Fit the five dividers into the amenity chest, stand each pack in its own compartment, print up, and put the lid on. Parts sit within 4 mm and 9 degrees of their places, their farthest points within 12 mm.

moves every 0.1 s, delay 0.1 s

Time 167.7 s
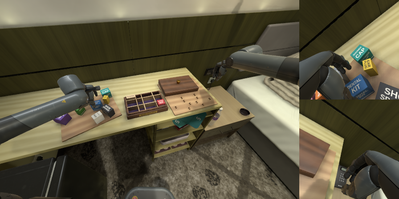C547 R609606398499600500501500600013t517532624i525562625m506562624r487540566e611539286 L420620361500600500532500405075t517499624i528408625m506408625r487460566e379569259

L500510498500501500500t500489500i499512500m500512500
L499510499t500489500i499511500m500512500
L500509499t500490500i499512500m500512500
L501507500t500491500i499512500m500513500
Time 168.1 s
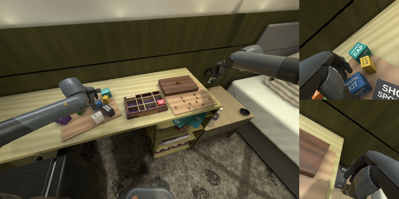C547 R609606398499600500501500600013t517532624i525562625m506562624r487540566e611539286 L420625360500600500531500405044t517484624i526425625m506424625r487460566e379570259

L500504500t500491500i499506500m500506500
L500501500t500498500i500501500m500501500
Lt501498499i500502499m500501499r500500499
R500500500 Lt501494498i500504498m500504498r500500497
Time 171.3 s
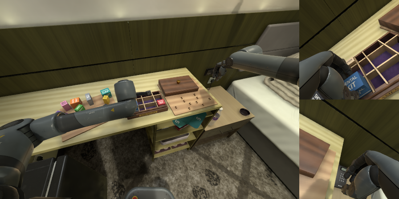C547 R609606398499600500501500600013t517532624i525562625m506562624r487540566e610539286 L477620352503600502528501404034t517481623i526431625m506431625r487458557e402585286

L500516499
L500514500
L500510500
L500505500
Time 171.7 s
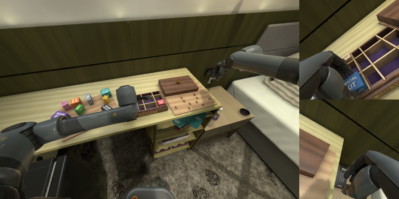C547 R609606398499600500501500600013t517532624i525562625m506562624r487540566e610539286 L477625352503600502528501404034t517481623i526431625m506431625r487458557e402587285

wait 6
L499500500
hold
hold
hold
L500499500t500496500i500502500m500502500
Lt499500500i500501500m500501500
Lt500501500i500499500m500499500
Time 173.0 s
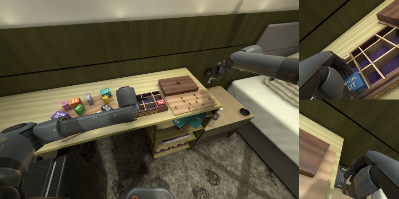C547 R609606398499600500501500600013t517532624i525562625m506562624r487540566e610539286 L477626352503600502528501404035t516482624i526431625m506431625r487458557e402587285

L500499499t500501500i500498500m500498500
Lt501502500i500497500m500497500
L500497500t500503500i500497500m500497500
L500486500t500507500i501489500m500491500r500501504
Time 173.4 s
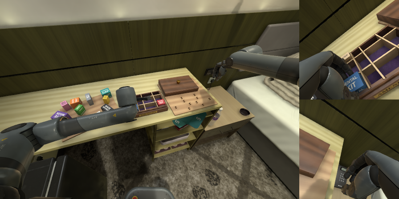C547 R609606398499600500501500600013t517532624i525562625m506562624r487540566e610539286 L477625352503600502528501404040t517484624i526428625m506427625r487458557e402587285

L497475500500499500500t500511500i501486500m500486500r500502506e497489505
L483471500500495501500t500508500r500502506e491485501
L468474500500490501500t500503500i501495499r500501505e485487493
L458484500499485500500r500500504e482490487
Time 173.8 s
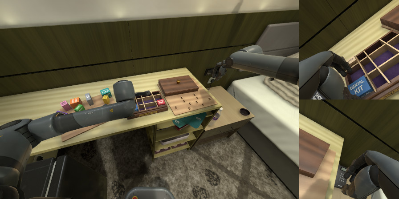C547 R609606398499600500501500600013t517532624i525562625m506562624r487540566e610539286 L472615352502600502533501406062t516493624i527415625m506415625r487460563e398582284

L454493500499483500500
L454498501499483501500
L455500500500483501500
L454500500500482501500
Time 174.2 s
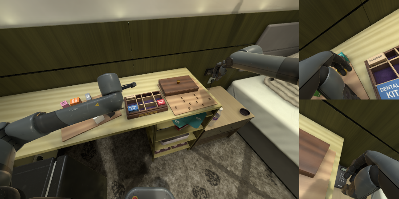C547 R609606398499600500501500600013t517532624i525562625m506562624r487540566e611539286 L453612352502600502555500417063t516493624i527414625m506414625r487460566e391579277

L454500500499482501500e487490486
L454500500499482501500
L453500500499482501500
L454500500500483501500
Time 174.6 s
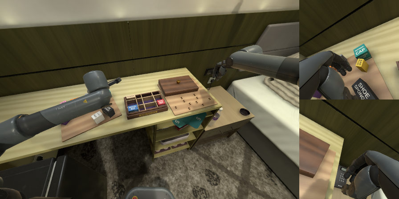C547 R609606398499600500501500600013t517532624i525562625m506562624r487540566e610539286 L433612352501600501576500435063t516493624i527414625m506414625r487460566e385576271

L454500500500483501500
L454500500499482500500
L454501500499482500500e493492490
L455506500500484501500e494492491
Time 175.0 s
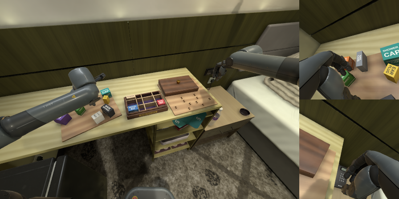C547 R609606398499600500501500600013t517532624i525562625m506562624r487540566e610539286 L413612352501600500590499457063t516493624i527414624m506414625r487460566e382573266

L458511500500487501500
L471516500500492500500
L485519500500496500500
L495514500
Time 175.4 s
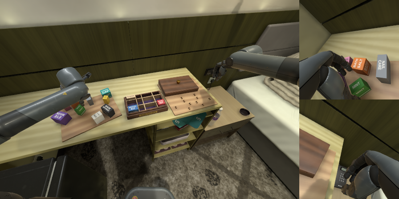C547 R609606398499600500501500600013t517532624i525562625m506562624r487540566e611539286 L397619352501600500596499472063t516493624i527414624m506414625r487460566e381573262

hold
hold
hold
hold
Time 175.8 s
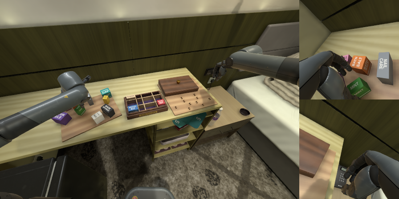C547 R609606398499600500501500600013t517532624i525562625m506562624r487540566e610539286 L397620352501600500596499473063t516493624i527414624m506414625r487460566e381573262

hold
L501503500t500495500i499506500m500506500
L501507499500500501500t500489500i499512500m500511500
L501509499t500489500i499512500m500512500
L500509500t500490500i499512500m500513500
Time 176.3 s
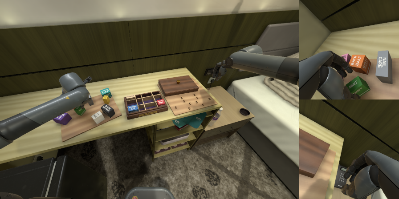C547 R609606398499600500501500600013t517532624i525562625m506562624r487540566e610539286 L397623352500600500596500473041t517483624i526426625m506425625r487460566e381574262

L500509500t500490500i499512500m500513500
L500508499t500490500i499511500m500512500
Lt500490500i500505500m500506499
Lt500500499i500500499m500501499
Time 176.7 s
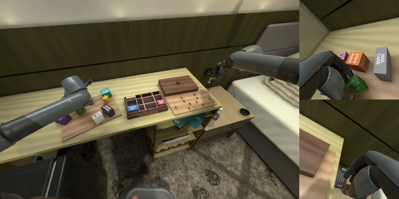C547 R609606398499600500501500600013t517532624i525562625m506562624r487540566e610539286 L397626352500600500596500473023t516475624i525436625m506436625r487460566e381575262

Lt501496498i500502499m500502498r500500499
Lt501494498i500504499m500504498r500500497
L500498500
L500487500t501493499i500504499m500504499r500500497
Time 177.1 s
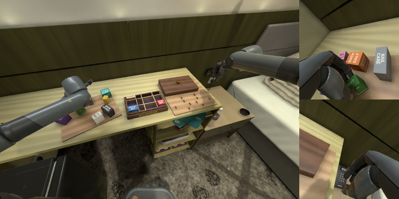C547 R609606398499600500501500600013t517532624i525562625m506562624r487540566e611539286 L398625351500600500596500473022t517475623i525436624m506436624r487460564e382575262

L500473501m500504499r500500497
L504460502r500500497
L510454503500502500500r500500497e500485510
L525461508500505500500e505492517
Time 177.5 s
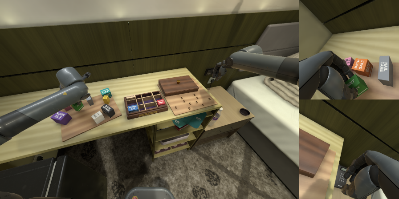C547 R609606398499600500501500600013t517532624i525562625m506562624r487540566e611539286 L400608353500600501596501471022t517475623i525436624m506437624r487460560e381571264

L541474513499509500500t500492498r500499497e509494524
L550487515499512500500e513495529
L552494516500513500500e516501528
L552499516500514499500r500499499e519508527
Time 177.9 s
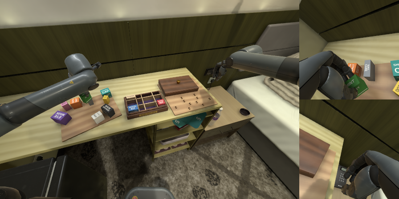C547 R609606398499600500501500600013t517532624i525562625m506562624r487540566e610539286 L419603358499600500590500457022t516474623i525436624m506437625r487459558e386569275

L552500516500515499500e521508527
L553500515500515499500e523507527
R499499500 L553500515500515500500e523504525
L552500516500515500500
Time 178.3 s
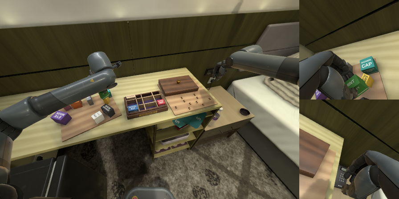C547 R609606398499600500501500600013t517532624i525562625m506562624r487540566e611539286 L442603365500600499578500438022t516474623i525436624m506437625r487458557e396572287

R501500499 L553500516501515499500
L553500516501514499500
R500500500 L552500515500514499500
L552500515500515499500
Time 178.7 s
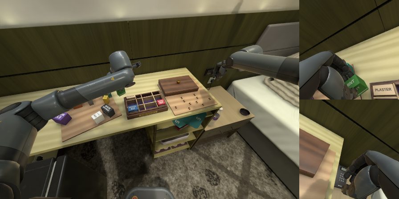C547 R609606398499600500501500600013t517532624i525562625m506562624r487540566e611539286 L465603372500600499563499422022t516474623i525436624m506437625r487458557e409573298

L552500516501515500500e531495519
L553499516501515500500e532492518
L553499515500514499500
L552501515500514499500
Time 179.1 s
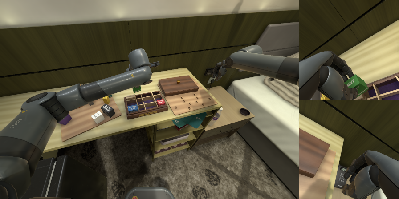C547 R609606398499600500501500600013t517532624i525562625m506562624r487540566e610539286 L488603379500600499544499410022t516474623i525436624m506437625r487458557e424571306

L551502516501514499500
L549507515501512499500
L545512513500508499500
L529518509
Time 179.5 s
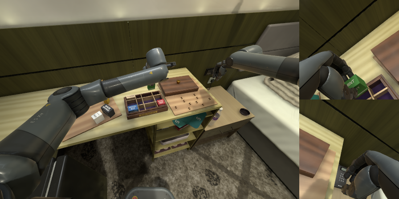C547 R609606398499600500501500600013t517532624i525562625m506562624r487540566e610539286 L509606385500600499528499404022t516474623i525436624m506437625r487458557e441570310

L513520504501501499500
L502515501
R498499500 L497505500
hold
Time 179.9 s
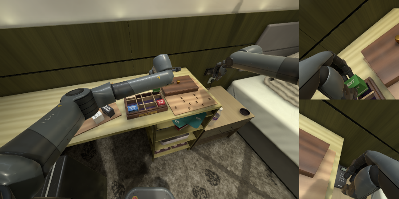C547 R609606398499600500501500600013t517532624i525562625m506562624r487540566e610539286 L512611386500600500527500404022t516474623i525436624m506437625r487458557e444572309

hold
R501500499 L501500500
hold
L501504500
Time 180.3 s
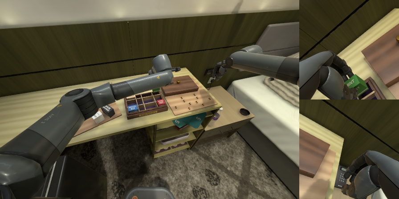C547 R609606398499600500501500600013t517532624i525562625m506562624r487540566e610539286 L512611387501600500527500404022t516474623i525436624m506437625r487458557e444572309

L501512499501501501500
L501515499502502501500
L500512500
L500510500
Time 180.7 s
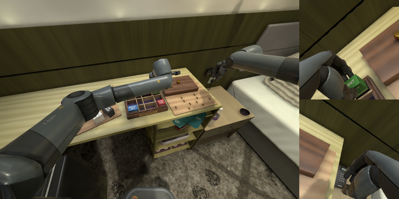C547 R609606398499600500501500600013t517532624i525562625m506562624r487540566e610539286 L513617387500600501526501403022t516474623i525436624m506437625r487458557e444574309

L500511499
L500513499
L500516500
L500515500
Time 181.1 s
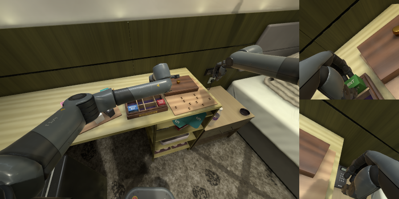C547 R609606398499600500501500600013t517532624i525562625m506562624r487540566e610539286 L513623387500600501526501403022t516474623i525436624m506437625r487458557e445577308

R500500500 L500512500
L500507499
L500503499
hold
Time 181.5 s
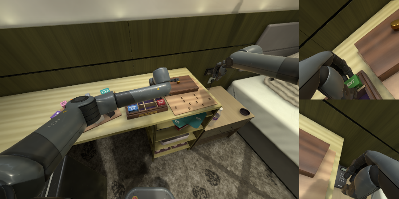C547 R609606398499600500501500600013t517532624i525562625m506562624r487540566e610539286 L513626386500600502526502403022t516474623i525436624m506437625r487458557e445579307

hold
Lt500497500i500502500m500502500
L500499500t500501500i500501500m500501500
Li500499500m500499500
Lt500501500i500498500m500498500
Lt500501500i500497500m500497500
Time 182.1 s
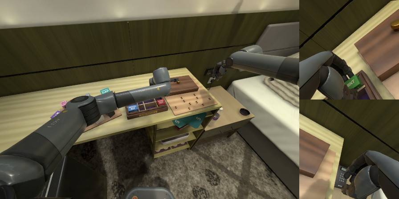C547 R609606398499600500501500600013t517532624i525562625m506562624r487540566e610539286 L513626386500600501526501403025t516476623i525435625m506435625r487458557e445578307

L500497500t500503500i500497500m500497500
L499485500t500508500i501491500m500490500r500501504
L496473500t500513500i501486500m500485500r500501505
L480470497t501516500i502482500m500482500r500501505
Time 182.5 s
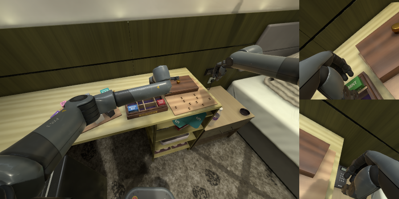C547 R609606398499600500501500600013t517532624i525562625m506562624r487540566e610539286 L512620386500600502526502403042t516484624i526425625m506425625r487459560e444577308

L464474494499499500500t501517500i502482500m500482499r500501505e465492499
R498499500 L451484492499498500500t500514500i501485500m500485499r500501505e456496494
L446494491499497500500t500508500e454501488
L445499490499497500500t500503500m500496500e454502484
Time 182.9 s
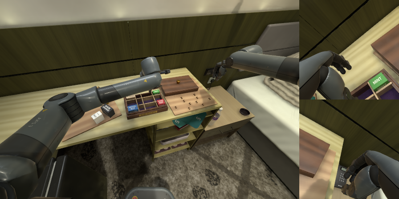C547 R609606398499600500501500600013t517532624i525562625m506562624r487540566e610539286 L494612383500600501528501404080t517502624i528405625m506405624r487460566e426575305

L446500490499498500500e456502481
R502500499 L447500491500498500500e458500479
L447500491500498500500e461497478
L447500491499497500500e463495476
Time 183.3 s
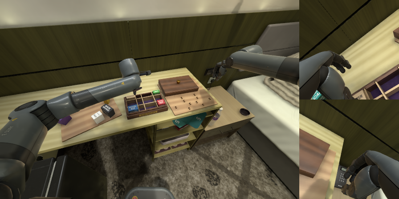C547 R609606398499600500501500600013t517532624i525562625m506562624r487540566e610539286 L470612379500600501531501405082t517502624i528405625m506404624r487460566e408575296

R499500500 L446500491499497500500
L446500491
L447500491500498500500
L447500491500497500500
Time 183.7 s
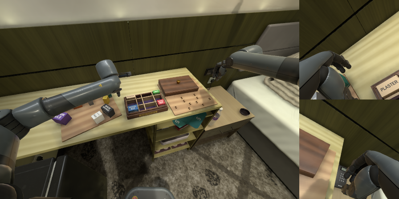C547 R609606398499600500501500600013t517532624i525562625m506562624r487540566e611539286 L447612375501600501534501406082t517502624i528405625m506404624r487460567e393572284

L446500491499497500500e474484471
L446499491499497500500e477481472
L447499491e479481470
L447500491500498501500e482483470
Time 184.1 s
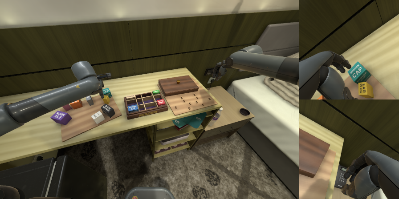C547 R609606398499600500501500600013t517532624i525562625m506562624r487540566e610539286 L424612371501600500538500407082t517502624i528405625m506404624r487460567e383565271

L446500491500497501500e485481472
L446500491500497500500e488480475
L446501491500497500500e490478477
L448505491
